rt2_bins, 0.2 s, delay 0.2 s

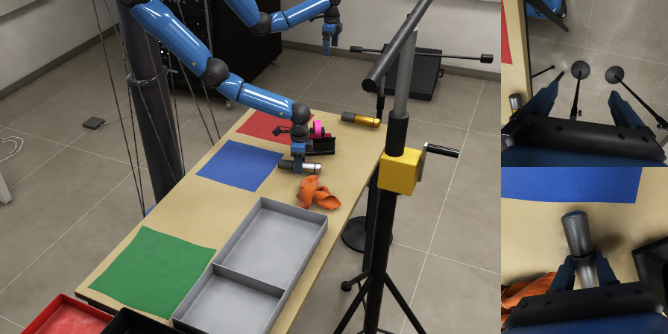R 596 -90 18, 0 0 -100, -22 98 0, 39. L 470 551 188, 0 0 -100, 0 100 0, 94. Base. Camera 1190 -1476 1165, -40 69 -60, 89 46 -6

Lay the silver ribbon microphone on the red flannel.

0 128 128 128 128 128 128 169 128 128 128 128 128 128 0 128 128 128
